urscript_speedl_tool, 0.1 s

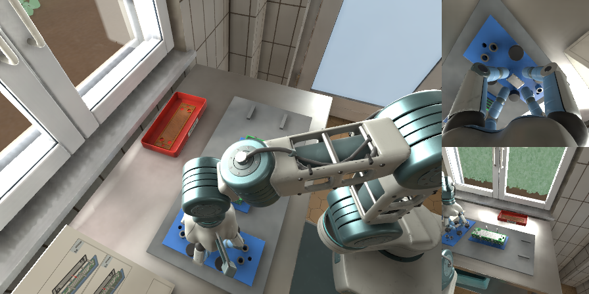R -29 582 158, 0 100 0, -92 0 40, 43, tips 0 -31 157, 32 0 158, 0 31 157, -31 0 157. Base. Camera 1570, -1 81 59, 100 2 0

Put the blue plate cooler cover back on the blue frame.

speedl(in_tool([0.000, -0.002, 0.054, 0.00, 0.00, 0.00]), a=5)
rq_move(186)
set_thumb([0.000, 0.000, 0.000])
set_index([0.000, 0.000, 0.000])
set_middle([0.000, 0.000, 0.000])
set_ring([0.000, 0.000, 0.000])
set_base([0.000, 0.000, 0.00])
